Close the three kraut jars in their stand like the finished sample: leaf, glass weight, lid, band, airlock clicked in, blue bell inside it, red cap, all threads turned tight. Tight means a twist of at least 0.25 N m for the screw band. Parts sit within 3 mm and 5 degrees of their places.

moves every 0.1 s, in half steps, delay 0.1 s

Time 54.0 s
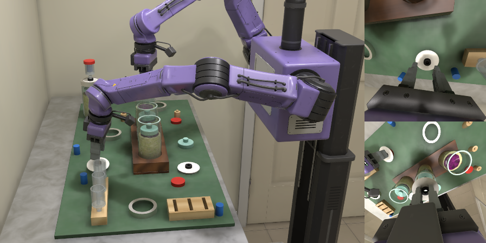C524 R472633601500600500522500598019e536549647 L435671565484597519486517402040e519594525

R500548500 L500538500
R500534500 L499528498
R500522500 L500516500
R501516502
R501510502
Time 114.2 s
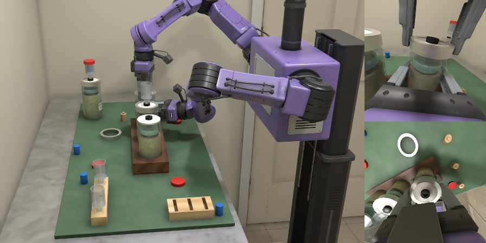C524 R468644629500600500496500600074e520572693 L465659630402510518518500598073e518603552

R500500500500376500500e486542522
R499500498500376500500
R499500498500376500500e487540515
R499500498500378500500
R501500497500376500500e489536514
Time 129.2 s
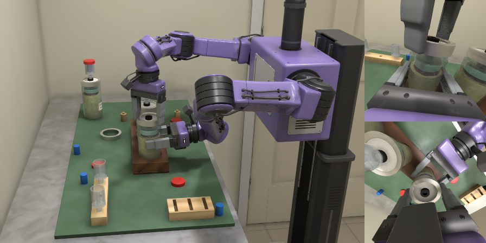C524 R475643572500600500571500430074e499601651 L472659571401511487487500599074e520600513

R501504502500626500500e506462508
R501504502500626500500
R501506502500626500500e509460500
R501506502502626499500
R501506502502626499500e512460497
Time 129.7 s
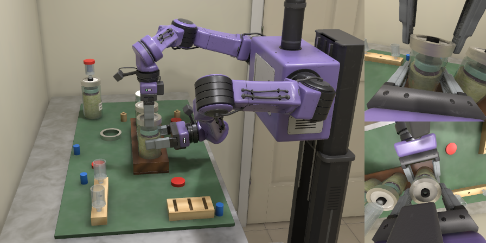C524 R475644572500600500490500401074e501592652 L472659571401510487487500599074e520600513

R503506501500626500500
R503506501500626500500
R503506501500626500500e517458490
R502506499501626497500
R502506499499626498500e518464487
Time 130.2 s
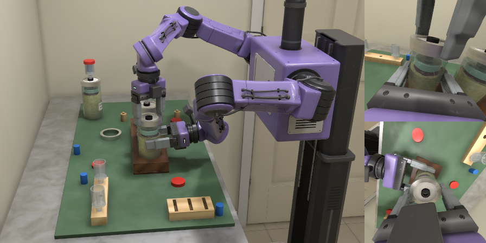C524 R475644572500600500407500463074e505582650 L472659571401511487487500599074e520600513

R502506499500626500500
R502506499500626500500
R502506499499626498500e524462480
R502506499499626498500
R502506499500626500500e527468477
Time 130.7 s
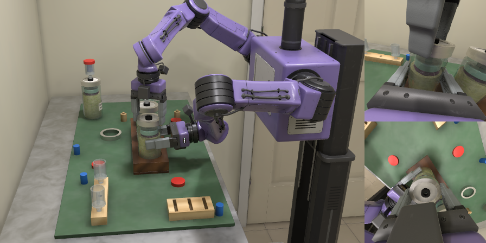C524 R475644572500600500418500557074e511572647 L472659571401511487487500599074e520600513

R502506499500626500500
R502506499499626498500
R501506497499626498500e530472471
R501506497500626500500
R501506497500624500500
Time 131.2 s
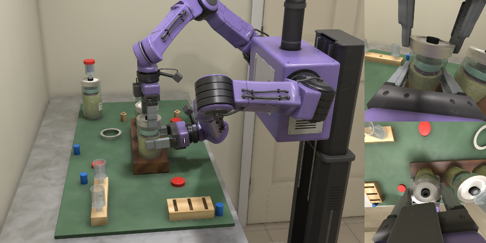C524 R475644572500600500493500600074e518565640 L472659571401511487487500599074e520600513

R501504497500606500500e527480472
R500502500500582500513
R500502500500548500500
R500502500500522500500
hold
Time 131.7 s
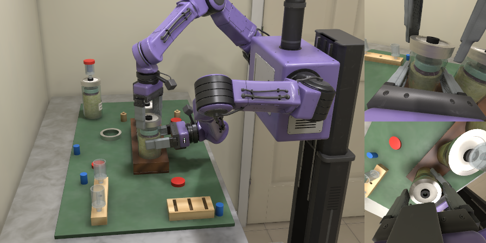C524 R475645572500600500548500588087e522562636 L472659571401511487487500599074e520600513

R500498500
hold
hold
R500500500500478500500
R502500499500452500500
R502500499500420500500
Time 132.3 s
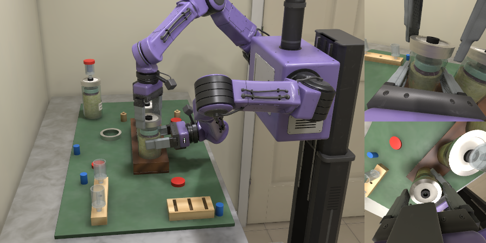C524 R475644572500600500537500593087e521562637 L472659571401511487487500599074e520600513

R500500500500400500500e470522529
R500500500500390500500
R500500500500386500500
R500500500500386500500
R502500499500386500500e469532528
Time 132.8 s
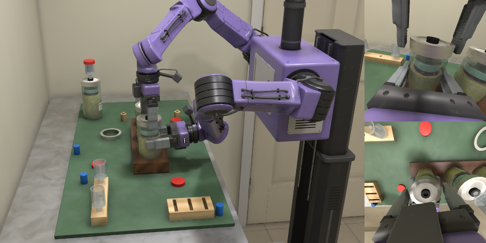C524 R475644572500600500455500589087e515568643 L472659571401511487487500599074e520600513

R500500500500386500500
R501500502500386500500 L500500500
R501500502500386500500e474536521
R502500499500386500500
R500500500500386500500
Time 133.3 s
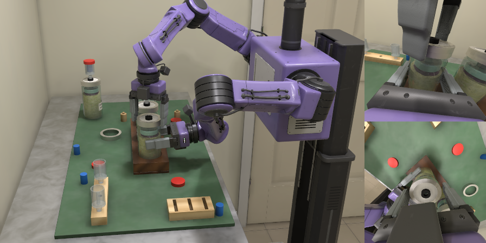C524 R475644572500600500401500510087e508576648 L472659571401511487487500599074e520600513

R500500500500390500500e478538515
R500500500500404500500
R500500500500424500500
R500500500500454500500
hold
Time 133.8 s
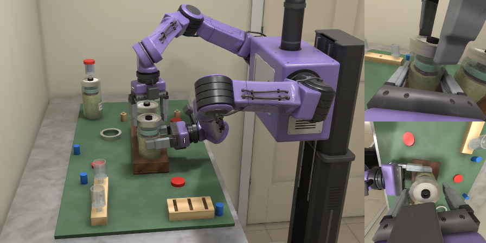C524 R475644572500600500413500450087e505582650 L472659571401511487487500599074e520600513

hold
R500500500500500500493
hold
hold
hold
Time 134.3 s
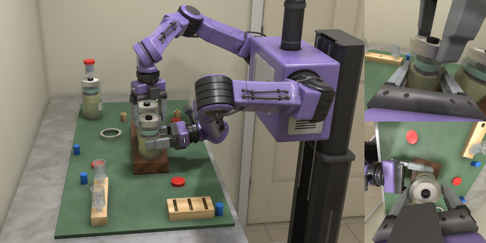C524 R475644572500600500414500450080e505582650 L472659571401511487487500599074e520600513

R502500499500500500460
R502500499500500500460
R502500499500504500490
R500500500500524500490
R500500500500548500490e505488496
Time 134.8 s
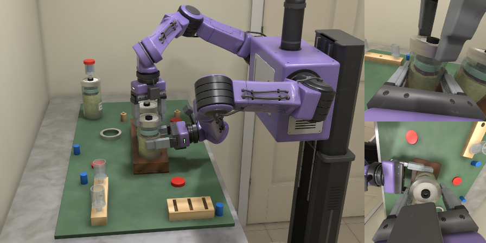C524 R475644572500600500411500454075e505582650 L472659571401510487487500599074e520600513

R502500499500576500500
R500500500500598500500
R502500499500610500500e521464484
R500500500500612500500
R500500500500612500500
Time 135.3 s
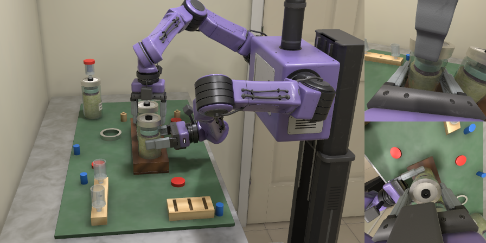C524 R475644572500600500403500525075e509575648 L472659571401510487487500599074e520600513

R500500500500612500500e524468480
R500500500500612500500
R500500500500612500500
R500500500500614500500e528472474
R500500500500614500500
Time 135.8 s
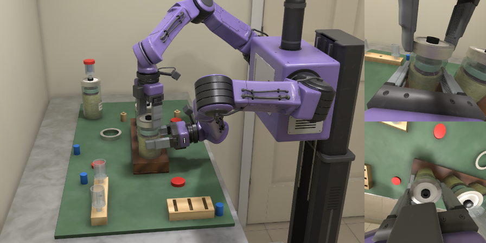C524 R475645572500600500459500591075e515567643 L472659571401510487487500599074e520600513

R500500500500612500500
R500500500500612500500
R500500500500612500500e530480471
R500500500500610500500
R500500500500596500500
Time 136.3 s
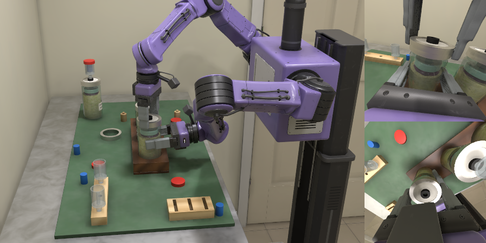C524 R475645572500600500553500585075e522562636 L472659571401510487487500599074e520600513

R500500500500578500500
R500500500500560500500
R500500500500546500500
R500500500500530500500
hold
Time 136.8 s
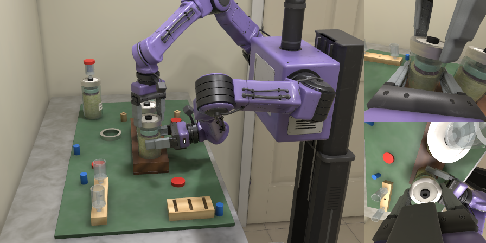C524 R475645572500600500581500559075e526560632 L472659572401510489489500599074e521599513

hold
hold
R500500500500522500500e503498497
R500500500500538500500
R500500500500536500500
